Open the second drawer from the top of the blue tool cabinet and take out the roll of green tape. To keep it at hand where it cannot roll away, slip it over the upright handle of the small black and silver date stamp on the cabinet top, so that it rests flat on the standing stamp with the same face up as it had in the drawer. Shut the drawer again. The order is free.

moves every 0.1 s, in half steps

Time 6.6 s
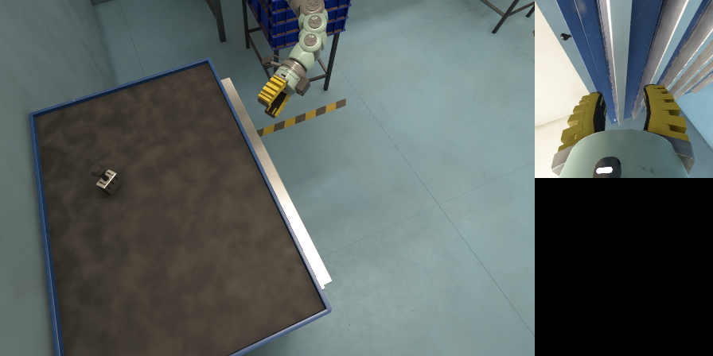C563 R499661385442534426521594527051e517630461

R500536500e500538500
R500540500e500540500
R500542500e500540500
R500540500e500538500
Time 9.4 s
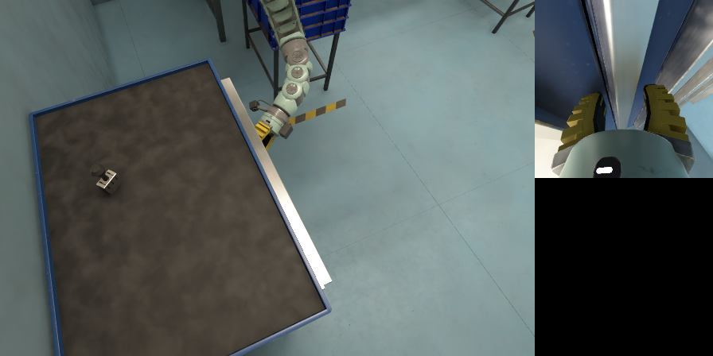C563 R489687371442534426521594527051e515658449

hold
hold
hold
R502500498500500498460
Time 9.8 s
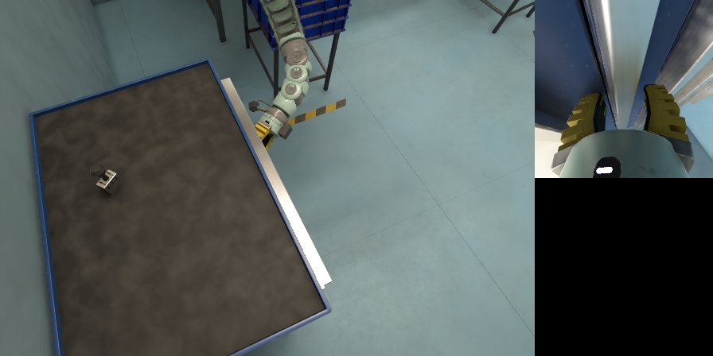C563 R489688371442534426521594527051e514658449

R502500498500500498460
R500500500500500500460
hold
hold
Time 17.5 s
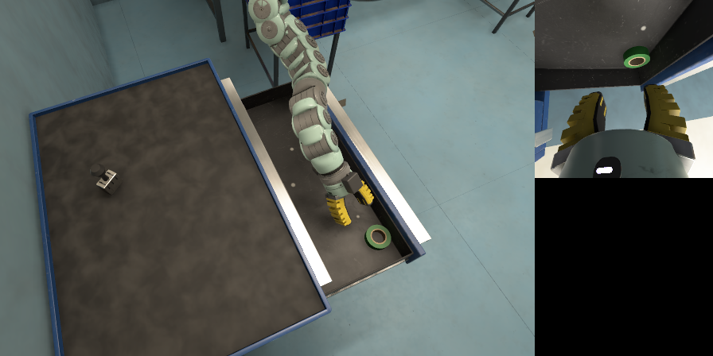C563 R549676320549568446574500567051e524644389

R500500500
hold
hold
hold
R515520495500500500460
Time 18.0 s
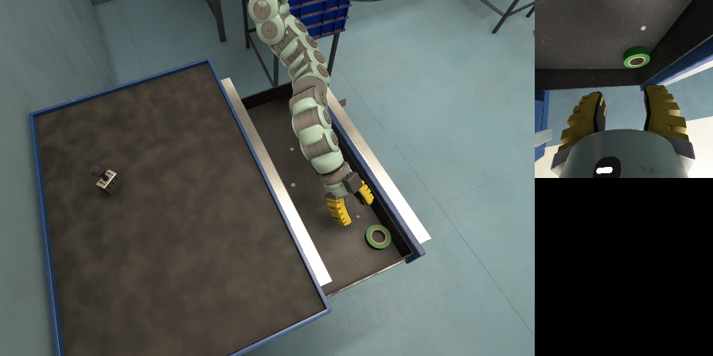C563 R549675320549568446574500567051e524644389

R531540491500500500460
R538548487500500500460
R538546487
R538542487
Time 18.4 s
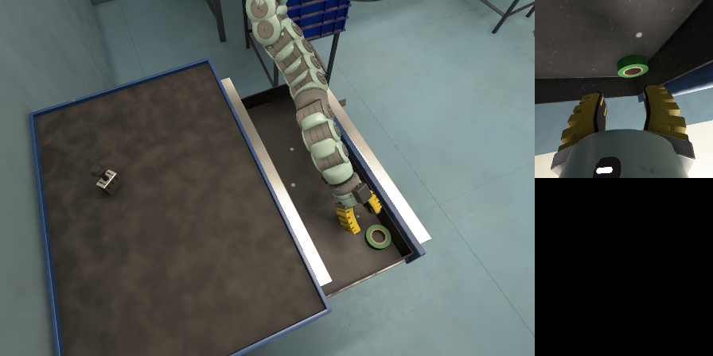C563 R557685317549568446574500567048e523646386

R536538488500500498460
R532528487500500498460
R528520485500500500500
R524518488
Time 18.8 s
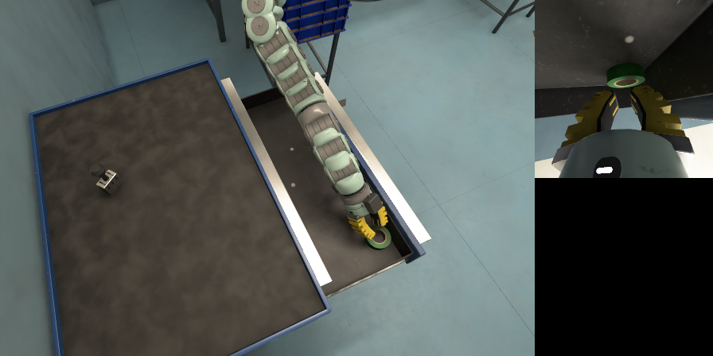C563 R564692314549568446574500567015e520644378

R512516490
R505514495
R503512495
hold
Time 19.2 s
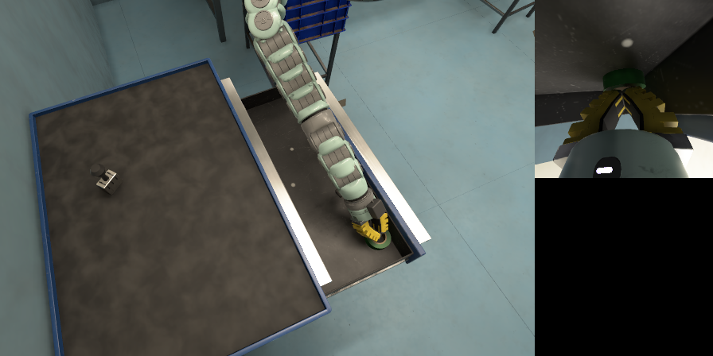C563 R566695313550568446574500567000e521641373

R500504500500502500500
hold
hold
hold
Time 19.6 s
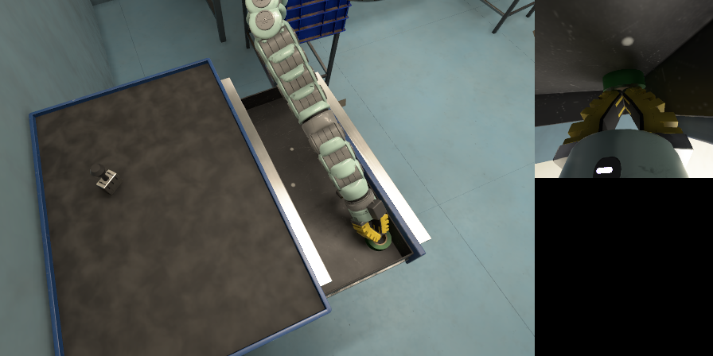C563 R566695313549568445574500567000e521641373

R500504502
Re503512508
Re504518512
Re506518511
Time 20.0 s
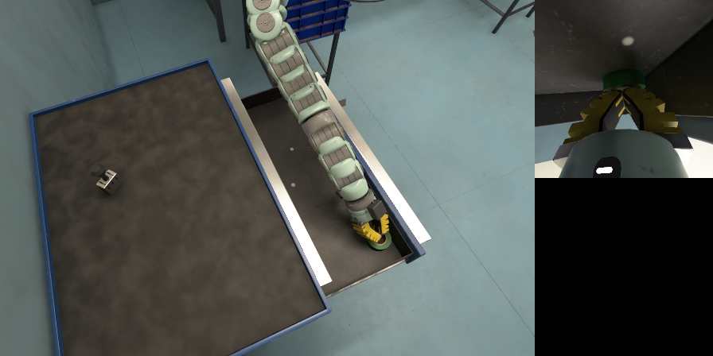C563 R566695312549568445575500567000e521643374

Re508516509
R499504504
R491504508e503522518
R484506513e500526526
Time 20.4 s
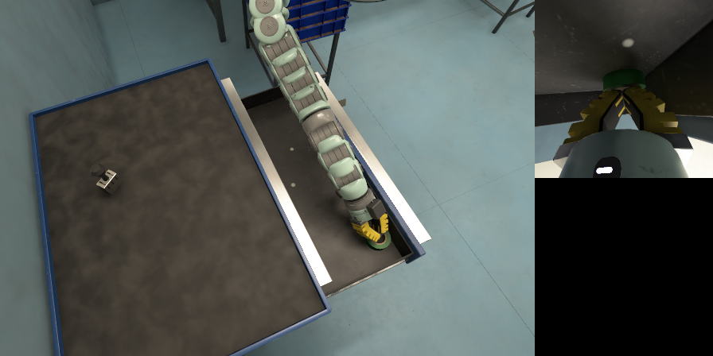C563 R565695313549568446574500567000e523647377

R477506520e498528535
R469506523e498530535
R464504526
R464504528
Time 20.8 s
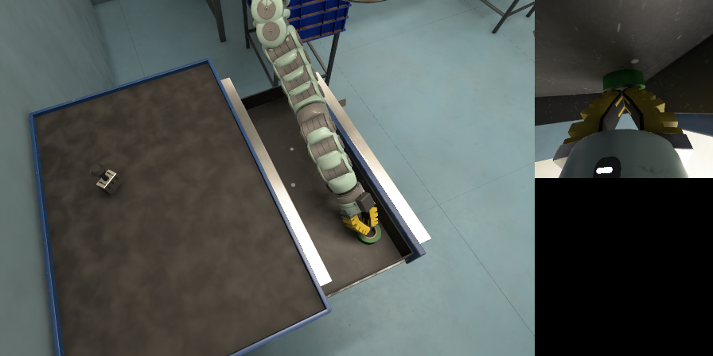C563 R560695317549568445575500567000e522653386

R462506527500498500500
R462504527
R460504527
R466504526
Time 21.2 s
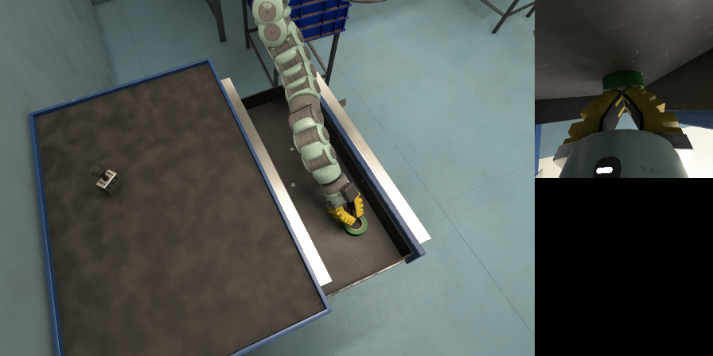C563 R551695324550568445574500567000e521658394

R469506521
R474504516
R480504513
R487504508
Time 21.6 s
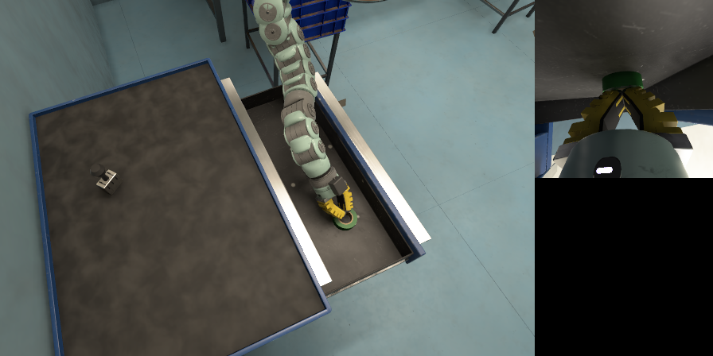C563 R545695328550568446574500567000e519659398

hold
hold
R498494502502500500540
R498486502502500502540
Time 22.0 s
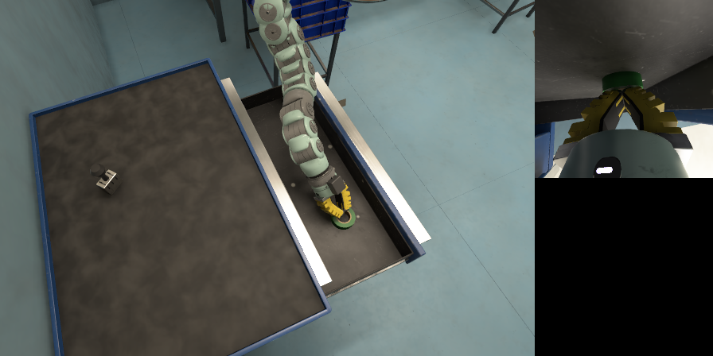C563 R545695329549568446574500567000e519659398

R500480500503500504540
R502480498507498507540
R502482498512498512540
R504486499517496517540
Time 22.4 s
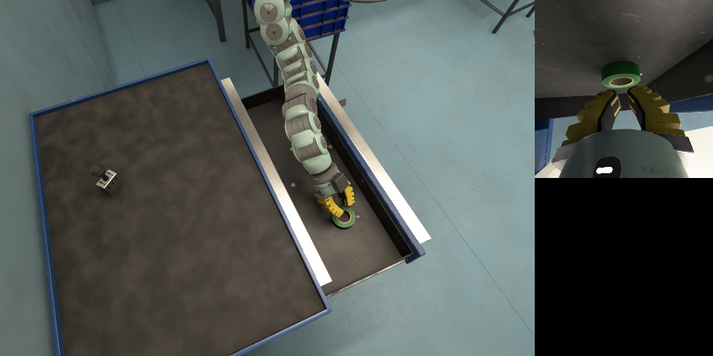C563 R545691329546573450573500568018e521656395

R504484499520494521540
R502482500524494522540
R502484500522496521540
R502486500517496517535
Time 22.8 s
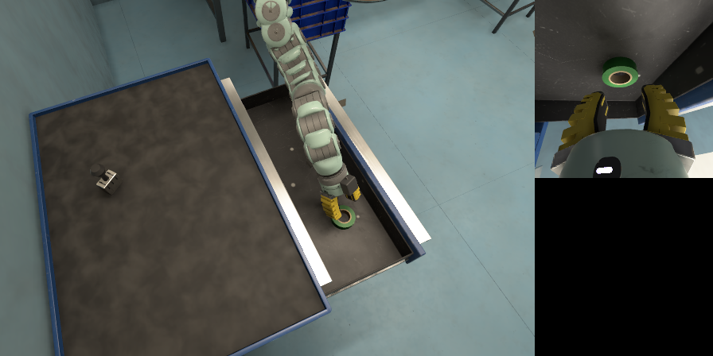C563 R545687328535586464571500570052e523649387

R503492504514496514500
R502494500510498509500
R500496502507498505500
R500498500
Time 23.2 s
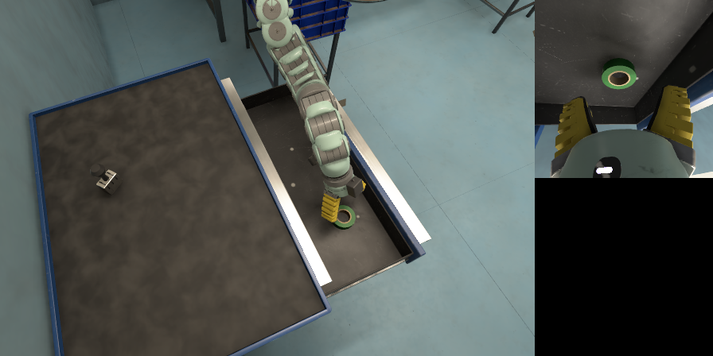C563 R546686329530591472569500572079e524645383

R500500498500500500500
hold
hold
R507518493
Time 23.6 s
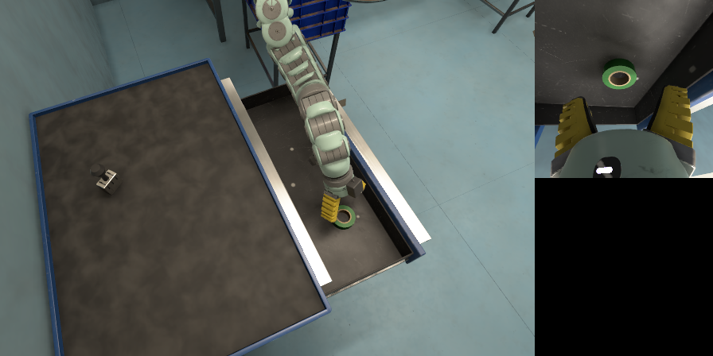C563 R546686329529591472570500572079e524645383

R511536484
R510544484
R506542487
R503538493
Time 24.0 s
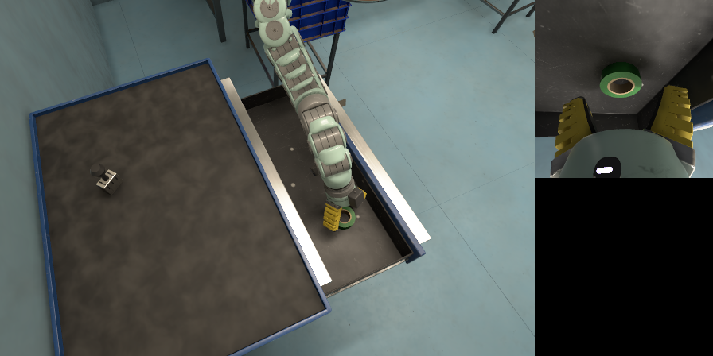C563 R548694325529592472569500572079e522646379

R502532498
R500526500
R498522500
hold
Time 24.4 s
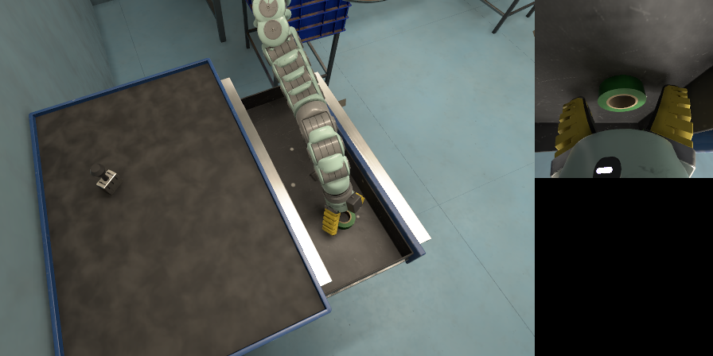C563 R548700325530591472569500572079e521647379

hold
R500502502
hold
hold
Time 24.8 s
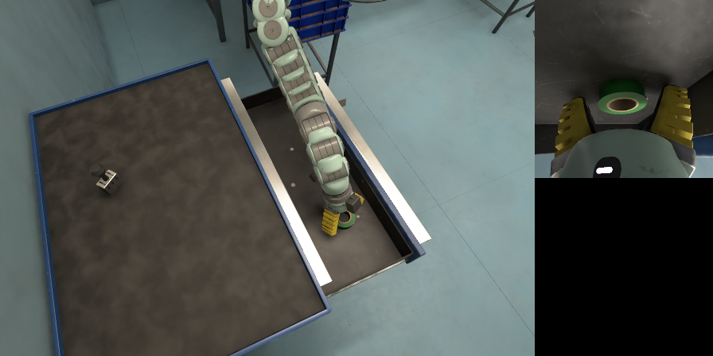C563 R548701325530591472569500572079e521648379

hold
R500500500500500500466
hold
hold
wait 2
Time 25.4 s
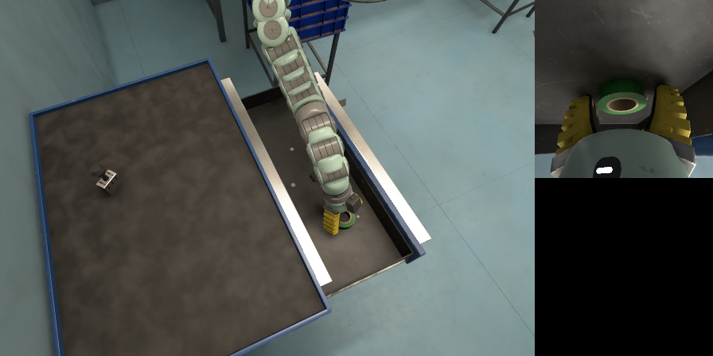C563 R548701325530591472569500572066e521648379

hold
hold
hold
hold
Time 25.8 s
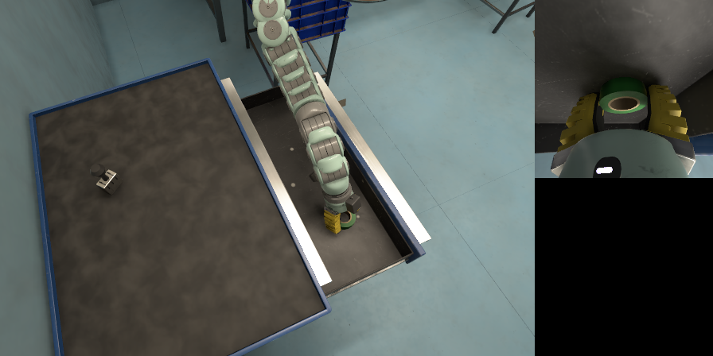C563 R548701325530591472569500572056e521648379

hold
hold
hold
R500484502
R500464502
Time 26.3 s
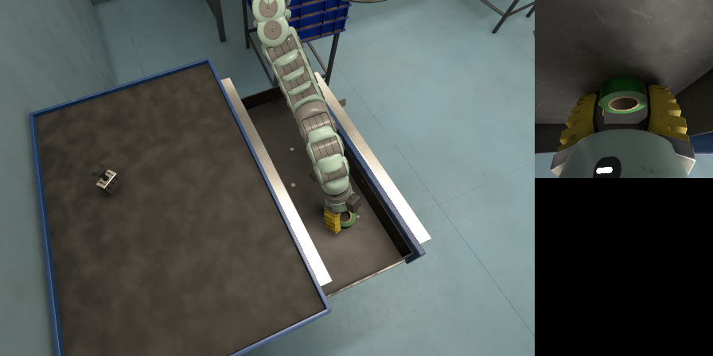C563 R548700326530591472569499572056e521648379

R501440496
R502426498
R499408496
R495400493500502500500
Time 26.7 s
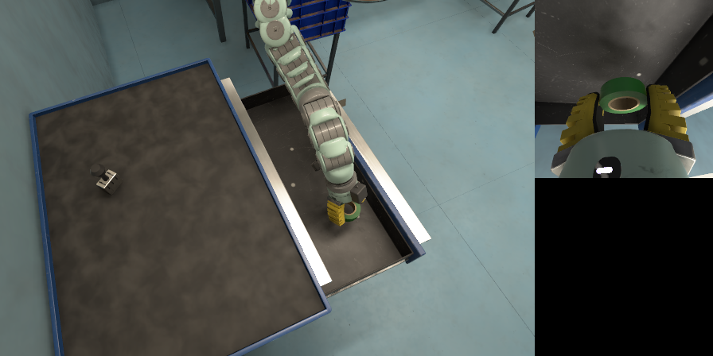C563 R548684326530591471570500572056e524642380

R485398484500510502500
R476398478502516502500
R463404474502520500500
R452406467502524500500
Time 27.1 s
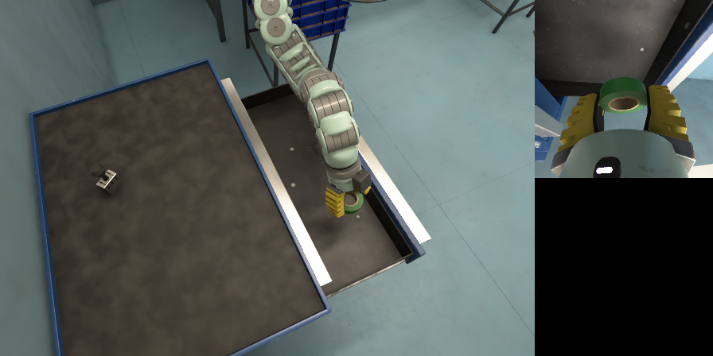C563 R542663322526591469577500564056e523630375

R444412467502528500500
R434416468500532500500e463432476
R422428472500532500500e455438483
R415436478500532500500e445444489
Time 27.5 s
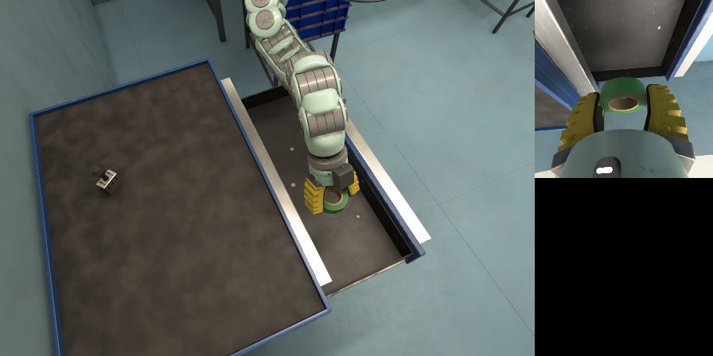C563 R528645315519591464589499545056e516616369

R408450481500532500500e432450495
R402458486500530502500e426454496
R399468489500528502500e426464494
R397470491500528500500e424468496
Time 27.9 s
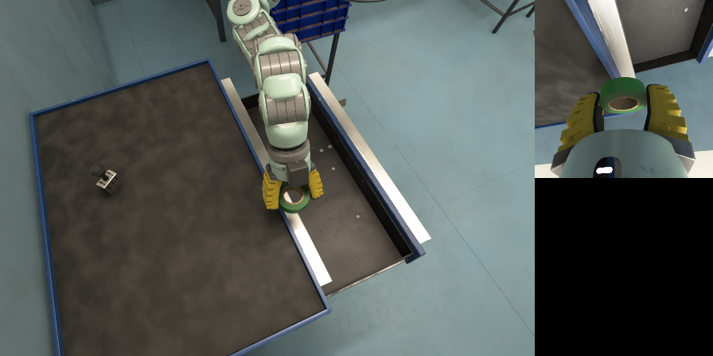C563 R508635312509592461597500523056e500607367

R396476495502528500500e421468501
R394476497500530500500e418464506
R394480499500528500500e415460512
R393480504502528500500e417456512
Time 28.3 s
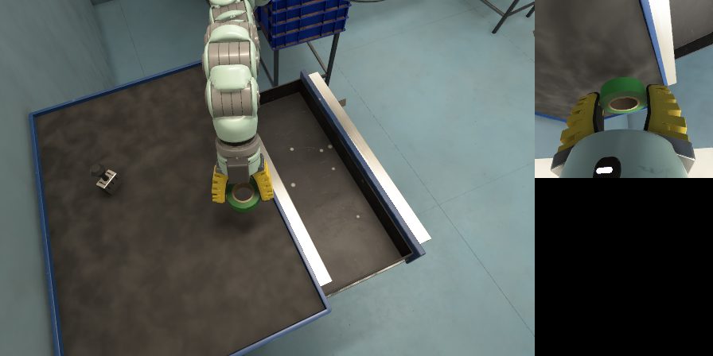C563 R485630311501592460600500502056e483599369

R394480508502528500500e424452517
R394480512500528500500e430458520
R395478514500528500500
R399478515500528500500
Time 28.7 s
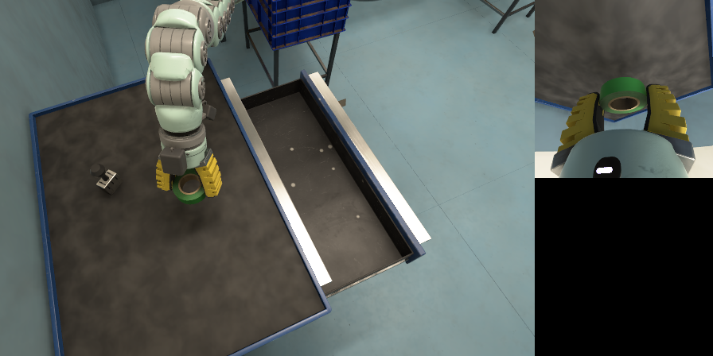C563 R462626313493592462598500481056e468590372

R398480519500528500500
R396480523500528500500
R399480525498530500500
R401478527498530502500
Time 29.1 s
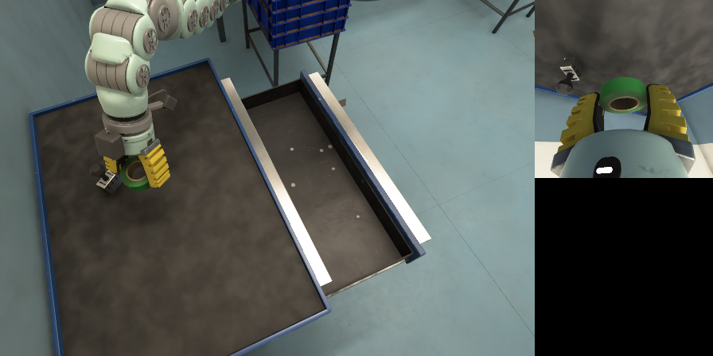C563 R439622318485592464592499460056e457586374

R408480530498526502500
R416482530498524502500
R430490530498522500500e472490513
R445490523498518500500e481498507
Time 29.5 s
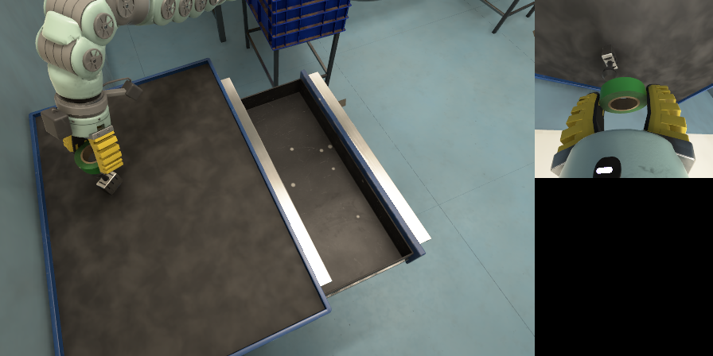C563 R422619324478592466584500445056e450582378

R462492516500512502500e491500497
R477494510500508502500
R488498504
hold
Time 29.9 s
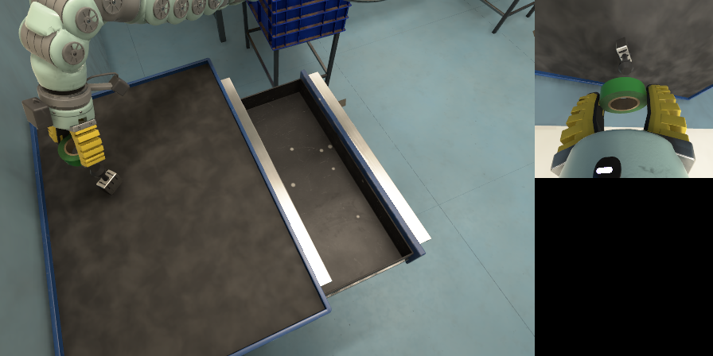C563 R415617328475591468579500438056e448582378

R500500500
hold
hold
R503512495
R506526489
